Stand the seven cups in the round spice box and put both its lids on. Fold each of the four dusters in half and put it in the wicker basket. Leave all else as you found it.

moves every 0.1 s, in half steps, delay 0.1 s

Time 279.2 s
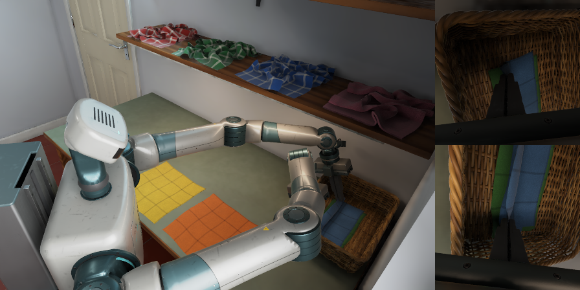C535 R593708416532590469565456438002e547636356 L627708453536590474565456438002e519651484

R492510503503500503500 L490510505
R492510503503500503500 L492508503502500504500
R492508503 L492508503
R493506502 L493506502
R494502500501500501500
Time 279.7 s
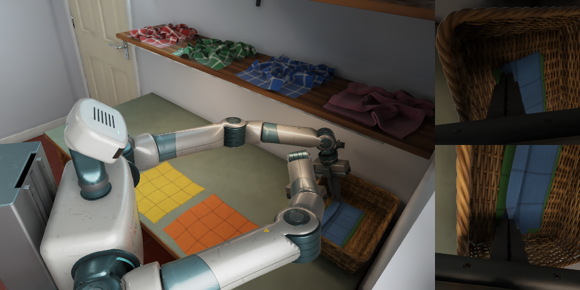C535 R592710418530591471566458437002e547637356 L626710454534591475566458438002e519652484

hold
hold
hold
L496498499503500500500
R496498499503500503500 L494498500504500501500
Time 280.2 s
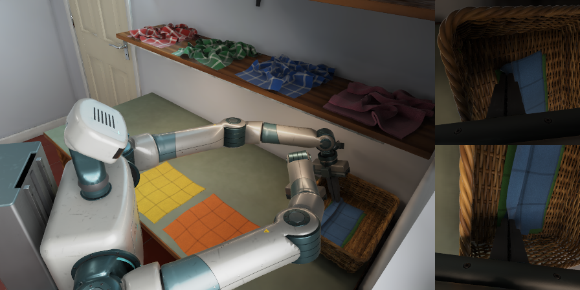C535 R591711418529591472566459437002e547638356 L625711454533591475566459438002e518652485

R493498502504500504500 L493496502506500505500
R492498503507500507500 L492496503507500507500
R490498505509500508500 L489496503509500508500
R490498505510500509500 L488496508510500509500
R489498506509500511500 L488496508510500509500
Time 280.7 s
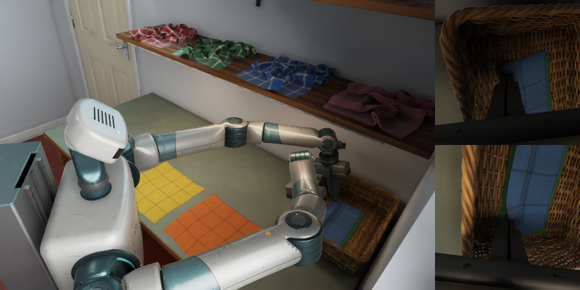C535 R590711419526593475568464436002e547638355 L624711455529593479568464436002e520651483

R488498508509500511500 L488496508510500509500
R488498508509500511500 L486496506512500511500
R486498506510500509500 L486496506512500511500
R486496506510500509500 L485496508512500511500
R489496506510500509500 L488496508510500509500
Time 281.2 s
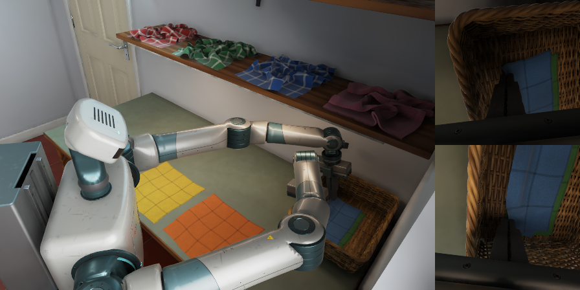C535 R588711421519596481570473434002e548639353 L622711457523596485570474434002e522648478

R489498506510500509500 L488496508510500509500
R490498505510500509500 L489496506509500508500
R490498505507500507500 L489498503507500507500
R493496502505500507500 L490496502506500505500
L493498502
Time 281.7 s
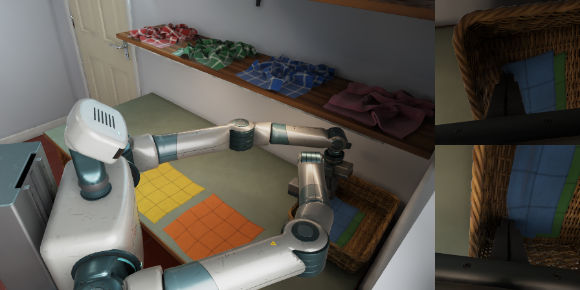C535 R586711423513599489572483432002e549640350 L620711459516598492571483432002e524646472

hold
L496498499
hold
hold
hold
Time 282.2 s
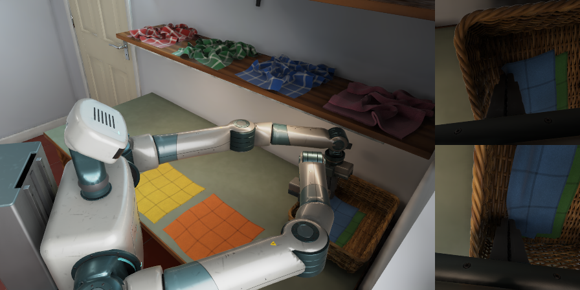C535 R586711423511599489572485432002e549640350 L620711459515599493572485432002e525646471

hold
hold
L494498497
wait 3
R500490497498500496500 L497490497497500497500
R501482496495500493500 L498480496495500493500
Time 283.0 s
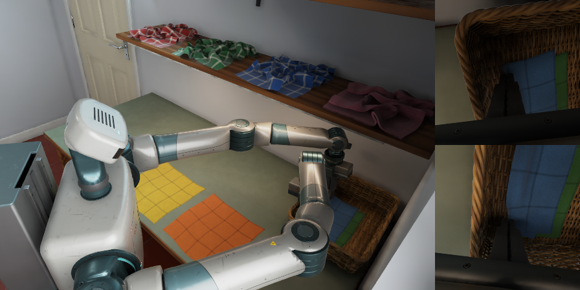C535 R586711423511599489572485432002e549640350 L620711459515599493572485432002e524646471

R503470494492500490500 L501468493492500490500
R505462491489500488500 L504460490489500488500
R508458488486500485500 L508454488485500487500e487488526
R512454484484500482500 L511452485484500482500
R515454484484500482500 L515452484484500482500
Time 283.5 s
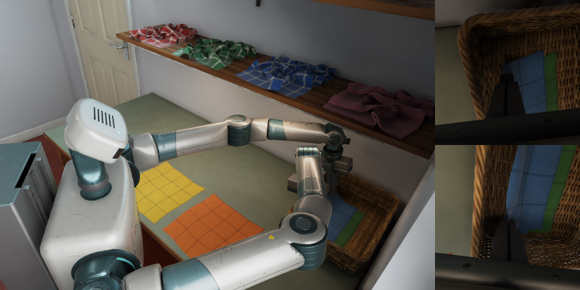C535 R587705422518597483570475433002e548636352 L621705458521597487570476433002e522645478

R515456481484500482500 L515454481484498482500
R520456478485500484500 L519456476485498481500
R523456475485500484500 L521456476485498481500
R525458472485500484500 L525458472486500479500
R527460470485500484500 L527460470486500482500
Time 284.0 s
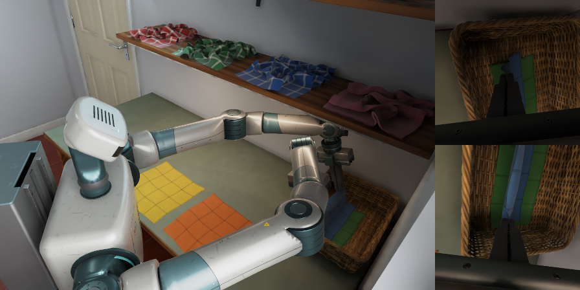C535 R591696418530591472566459437002e546628355 L625696454534591477567459438002e518644485

R529462467485500484500 L527462467488498481500
R529464467486500485500 L529464467486498482500
R529466467486500485500 L529468467488498484500
R529468467488500486500 L529470467489500485500
R531470466488500489500 L531472466489498485500
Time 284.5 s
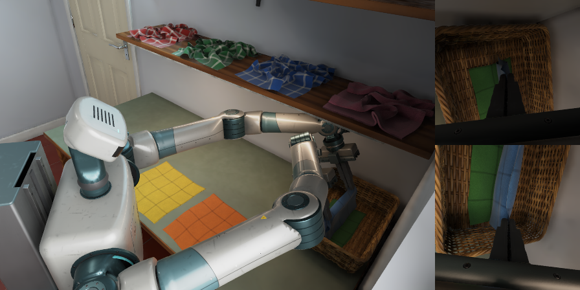C535 R597688412540584463561446442002e545623356 L632688448546583468561445443002e518644486

R532472464488500489500 L531470466489498485500e510502480
R532476464489500488500 L532474464491498486500e513498474
R534480463489500488500 L532476464491500486500
R534482463491500489500 L532482464492500488500
R534490463491500492500 L532488464492498490500
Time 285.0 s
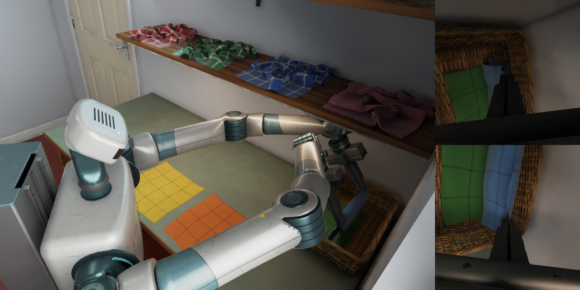C535 R605683405547577456556436447002e544621354 L639683441554576463555435448002e519644483

R532496464 L532496464494498492500
R531498466497500494500 L532498464495498493500
R529502467498500496500 L528502469497498492500
R525502472498500496500 L524502470
R520502478 L517502478498498496500
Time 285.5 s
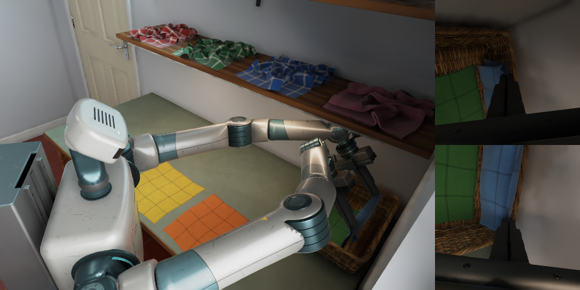C535 R611682399550573453553432450002e545621351 L646682435558571460552430451002e523646475

R512502484499500499500 L512500484498498496500
L505500491
R500500494
hold
hold
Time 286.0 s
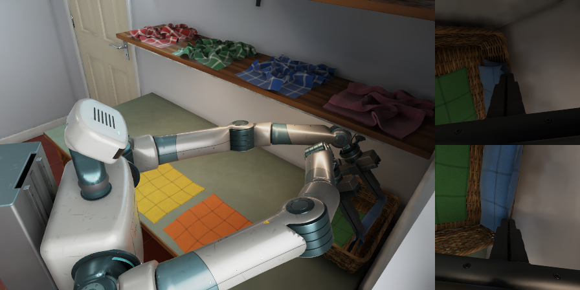C535 R615683395551572453552431451002e546622350 L650683431561569460550428452002e524647471

hold
hold
hold
hold
hold
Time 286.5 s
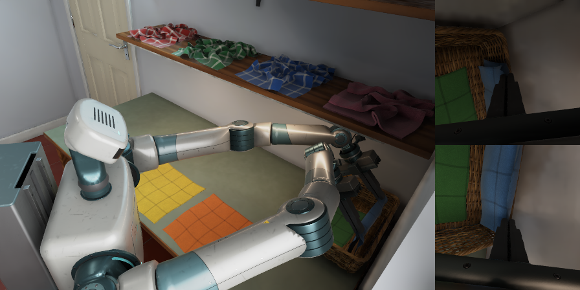C535 R615683395551572453552431451002e546622350 L650683431561569460550428452002e524647471

R494500500 L493500502501500501500
R490502505 L489502506
R484508512501500501500 L482506511502502504500
R480510517503502503500 L478510515503502506500
R475512518503502506500 L475512518505502507500
